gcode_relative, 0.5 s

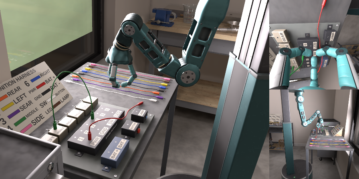R 383 -23 932, -2 22 -98, -56 81 19, 14, tips 0 -15 136, 13 7 137, -13 8 137. Base. Camera 434 888 1397, -11 -88 -46, -99 9 6

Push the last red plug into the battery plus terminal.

G91 G1 X-55.4 Y-52.9 Z-34.2 A-13.7 B20.0 C16.8 S14.1
